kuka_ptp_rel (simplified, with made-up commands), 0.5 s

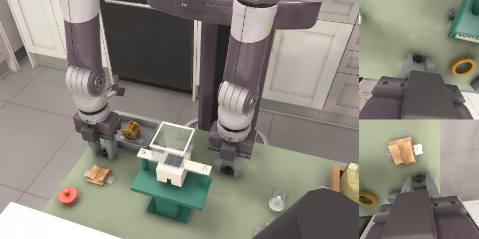R joints 4 50 42 75 0 14 -3, 437 -216 16, -1 0 -100, -1 -100 0, 34. L joints -16 51 36 87 -1 6 17, 396 90 16, 0 0 -100, 0 -100 0, 33. Torso joints 676. Base. Camera 902 146 647, -69 -24 -69, -32 95 -1

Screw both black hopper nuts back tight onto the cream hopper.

R: PTP_REL {A1 0.04, A2 0.11, A3 -0.04, A4 -0.09, A5 0.10, A6 0.10, A7 -0.13}
R: GRIP(14.2)
L: PTP_REL {A1 -0.02, A2 0.31, A3 -0.16, A4 -0.32, A5 -0.01, A6 0.26, A7 0.03}
L: GRIP(13.3)
